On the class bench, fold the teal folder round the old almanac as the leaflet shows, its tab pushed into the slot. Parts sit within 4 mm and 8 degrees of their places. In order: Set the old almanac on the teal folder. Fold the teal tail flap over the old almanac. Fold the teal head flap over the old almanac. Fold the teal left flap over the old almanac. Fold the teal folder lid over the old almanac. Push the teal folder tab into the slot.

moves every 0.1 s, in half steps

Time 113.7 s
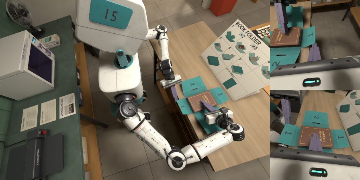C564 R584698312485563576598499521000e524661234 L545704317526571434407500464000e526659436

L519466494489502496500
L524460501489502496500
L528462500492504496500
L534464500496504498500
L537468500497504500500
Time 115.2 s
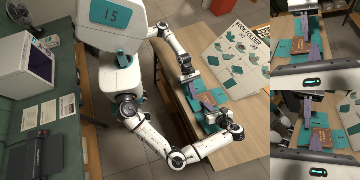C564 R584698312485563577598499521000e524661234 L572697318524564427405500469000e527654437

R502502493494514508500 L503524500
R508478491492528512540
R530450493493538516540 L497524503
R552440493493542519540
R577456498494544521540
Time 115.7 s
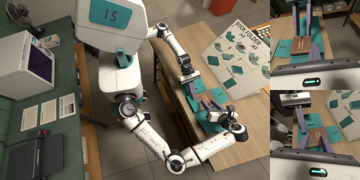C564 R590689310497566575599512495059e524656231 L573697318525562426405501469000e527655437

R593476502494544521540
R596496508494544521500
R590516513493544519500
R563542515494546518500e517496520
R533562514494542518500
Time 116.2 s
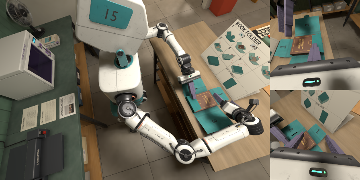C564 R612690313513571569584529454099e533652241 L573697318525562426405501469000e527655437

R513562512496528511500
R505546512498512504500
R502526506
R501510502
hold
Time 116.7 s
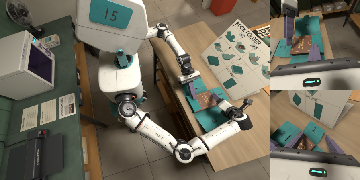C564 R613699315518573566576532443099e532655241 L573697318525562426405501469000e527655437

hold
hold
hold
R502502499500502500500
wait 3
R501502510
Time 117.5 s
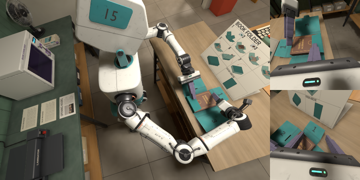C564 R613699315519573566576532443099e532655241 L573697318525562426405501469000e527655437

R497502521
R495502525
R494498521502496499500
R491484511503480495500
R486468502507462489500
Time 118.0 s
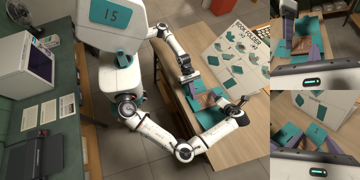C564 R611698320516572567579531448099e533655242 L573697318525562426405501469000e527655437

R477462491508450485500
R465466480509444482500
R457474474510440481500
R453480469510438481500
R453488466509446482500
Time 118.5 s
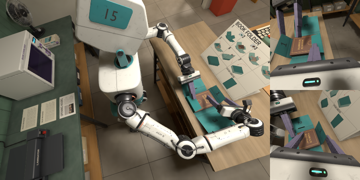C564 R601690314490565575598518498099e536654246 L573697318525562426405501469000e527655437

R454496468507456484500
R454506471504470486500
R458516475502482487500
R465530477502488487500
R476540481502490490500
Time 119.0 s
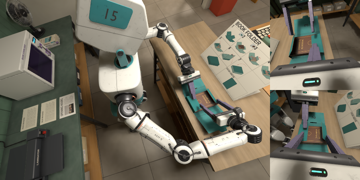C564 R590692307480564574597503524099e531656240 L573697318525562426405501469000e527655437

R488544486502492496500
R495538494502496499500 L497520505
R499524498 L494500515505496503500
R502516499497500500500 L496476529505492503500
L503456553501490502500
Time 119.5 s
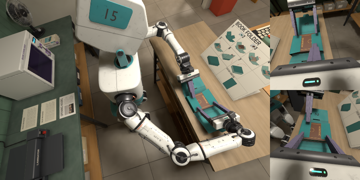C564 R588697305478563574596500528099e529659239 L572695321526564428406500466000e526653440

R502516499497500500507 L506454579501490502500
L509468597501490502500
L511482603500490500500
L507496604500492500500
L500510602501492502500e438494566
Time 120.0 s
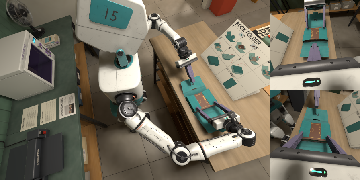C564 R588697305478563575596500528106e530659239 L574688347533564431410500457000e514649458

L494534583501490502500e441500555
L492556556500490500500
L494562524500490500500
L500552500500492500500
L502528493500496500500
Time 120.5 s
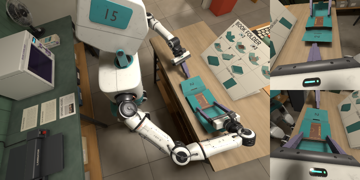C564 R588697305478563575596500528106e530659239 L572700360539564434414500449000e504653466

L503510497501498502500
hold
hold
L505494478500494500500
L508482454500492500500
